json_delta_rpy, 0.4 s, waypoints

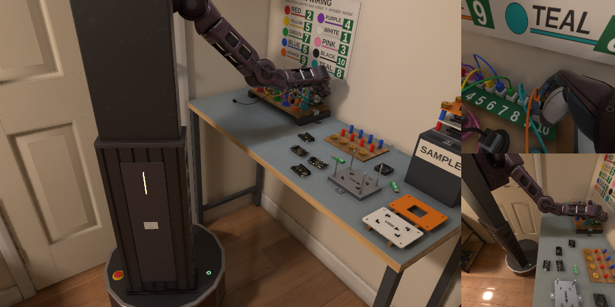R 324 -643 867, 48 28 -83, 52 -86 1, 3, tips 16 27 90, 16 49 91, 5 37 53, -8 36 46, -18 35 43. Base. Camera -1058 -228 1446, 85 -4 -53, -4 -100 1

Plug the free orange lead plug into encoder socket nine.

{"arm": {"position": {"x": -0.2, "y": 1.4, "z": -6.4}, "rotation": {"roll": -0.6, "pitch": 2.2, "yaw": 0.2}, "grip": 0.00, "thumb": {"thumb_x": 1.9, "thumb_y": 24.4, "thumb_z": -15.4}, "index": {"index_x": 5.5, "index_y": -21.5, "index_z": -18.0}, "middle": {"middle_x": 0.0, "middle_y": -1.0, "middle_z": 0.9}, "ring": {"ring_x": -0.1, "ring_y": 0.2, "ring_z": -0.3}, "little": {"little_x": 0.4, "little_y": -0.7, "little_z": 0.1}}, "base": {"forward": 0.1, "left": -0.3, "turn_left": 0.0}}
